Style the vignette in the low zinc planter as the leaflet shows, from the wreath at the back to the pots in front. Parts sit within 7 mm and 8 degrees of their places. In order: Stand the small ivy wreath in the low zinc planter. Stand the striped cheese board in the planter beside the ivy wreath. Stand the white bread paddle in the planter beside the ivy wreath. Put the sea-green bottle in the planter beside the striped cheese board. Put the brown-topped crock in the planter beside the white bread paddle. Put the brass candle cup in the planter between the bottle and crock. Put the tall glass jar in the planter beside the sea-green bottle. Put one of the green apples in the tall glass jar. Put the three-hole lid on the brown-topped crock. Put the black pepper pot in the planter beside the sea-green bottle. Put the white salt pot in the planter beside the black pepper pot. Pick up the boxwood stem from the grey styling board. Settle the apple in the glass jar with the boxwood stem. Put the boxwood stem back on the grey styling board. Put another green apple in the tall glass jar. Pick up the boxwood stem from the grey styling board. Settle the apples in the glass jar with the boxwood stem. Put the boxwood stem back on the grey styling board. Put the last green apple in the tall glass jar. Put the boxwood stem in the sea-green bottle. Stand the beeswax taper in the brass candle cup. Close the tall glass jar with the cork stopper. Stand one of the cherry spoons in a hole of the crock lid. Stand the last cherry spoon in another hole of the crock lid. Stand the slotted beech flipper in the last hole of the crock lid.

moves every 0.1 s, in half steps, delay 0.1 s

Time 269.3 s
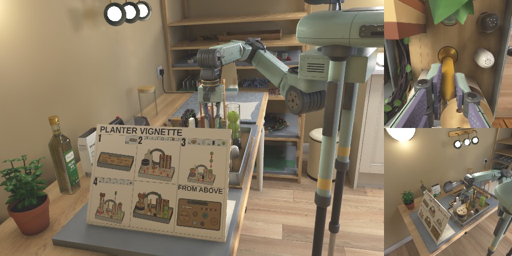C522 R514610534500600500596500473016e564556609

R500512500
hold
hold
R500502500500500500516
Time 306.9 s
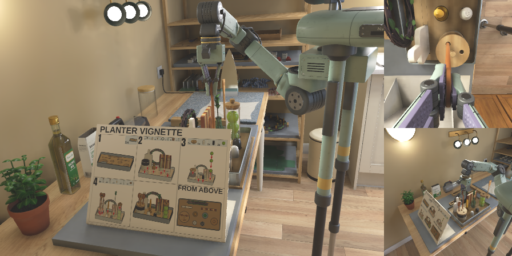C522 R514571514497600492596500472005e553542594

hold
hold
R500508500
R500520500
R500538500
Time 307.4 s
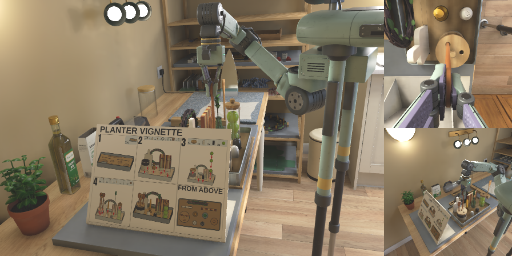C522 R514573514497600492596500472005e553542595

R499554502
R499564502
R500568500
R500562500
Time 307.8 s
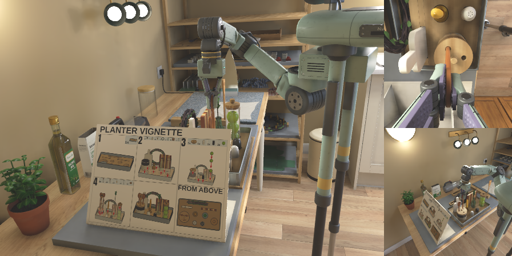C522 R514584514498600492596500472005e553547597

R500556500
R500544500
R500532500
R500522500
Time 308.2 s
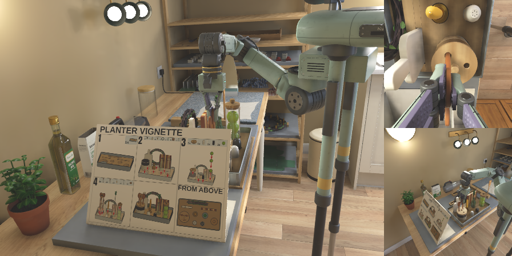C522 R514595514497600492596500472005e552551600

R500514500
R500506500
hold
hold
R500502500500500500514
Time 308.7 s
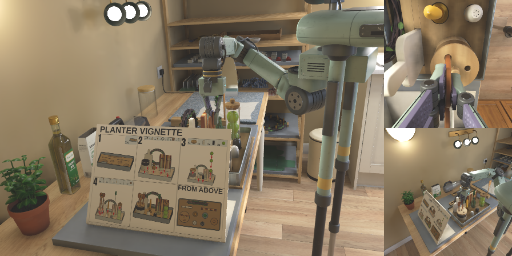C522 R514598514497600492596500472005e552553600

hold
hold
hold
hold
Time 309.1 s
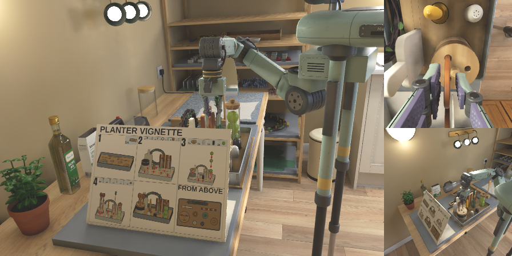C522 R514598514497600492596500472020e552553600

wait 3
R500488500
R500474500
R500454500
R500440500
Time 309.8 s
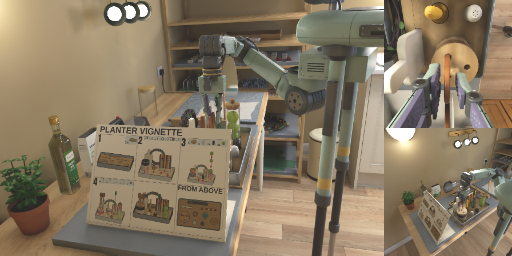C522 R514595514497600492596500472020e552552600

R502438501
R503444507500500500510
R505454525
R508464546
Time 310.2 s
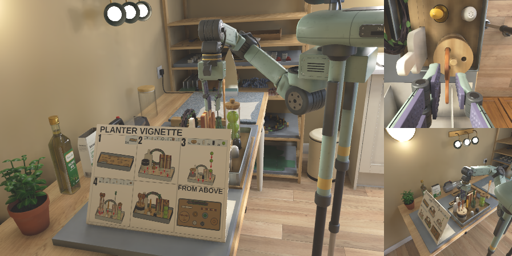C522 R514583514497600492596501472020e553547598

R513472575
R516478595
R519486606
R521492610
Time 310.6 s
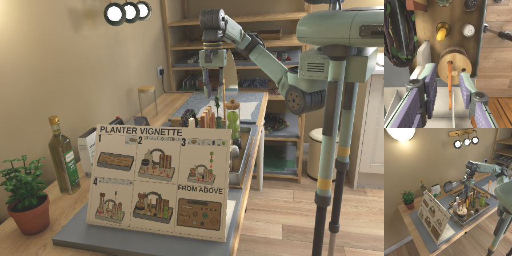C522 R517576529497600491596501472030e562550605

R521498610e584520539
R520498611e603498530
R521496610e602490520
R519496609e598490512
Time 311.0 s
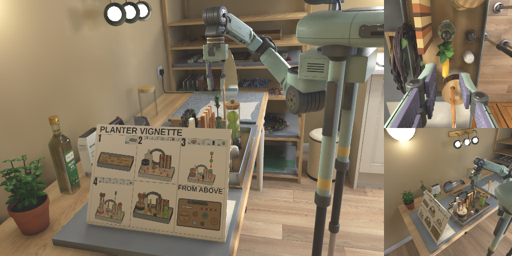C522 R520575552497600491596500472030e580555614

R519498609e584498507
R520496611e581494501
R519496609e568498499
R521496610e563488491
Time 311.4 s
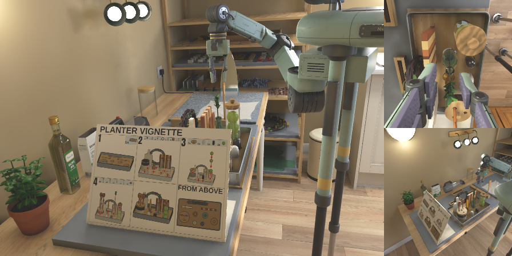C522 R525574575497600491596500472030e598554616

R521496610e553490492
R521496610e549484487
R519500609e534492492
R519502609e520506499
